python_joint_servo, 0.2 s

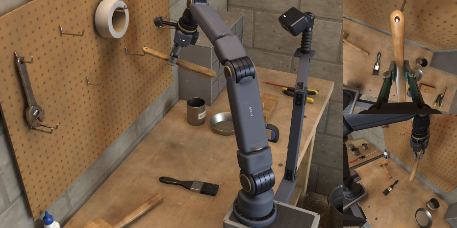R joints 34 16 -8 61 18 85 -63, 508 -252 440, 41 0 -91, 35 -92 15, 18. Camera -180 1022 1184, 40 -73 -56, -89 -46 -4
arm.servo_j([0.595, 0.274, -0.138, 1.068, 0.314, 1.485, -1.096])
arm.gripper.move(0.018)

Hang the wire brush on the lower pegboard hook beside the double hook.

arm.servo_j([0.589, 0.275, -0.137, 1.092, 0.310, 1.458, -1.097])
arm.gripper.move(0.000)
